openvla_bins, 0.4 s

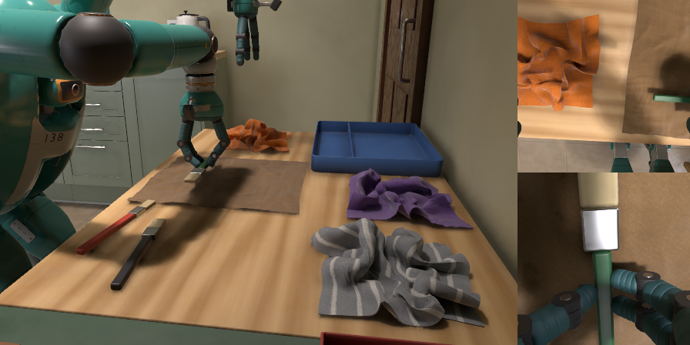R -114 -26 924, 1 94 33, -98 -5 17, 9, tips 0 -13 144, 12 13 146, -12 13 146. L -30 -277 1047, 1 95 32, -16 32 -93, 126, tips 0 75 145, 12 -74 147, -12 -74 147. Base. Camera 318, -1 -95 -32

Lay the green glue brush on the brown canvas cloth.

127 128 130 128 128 128 0 128 128 128 128 128 128 128 128 128 128 128 128 128 128 128 255 128 128 128 128 128 128 128 128 128 128 128 128
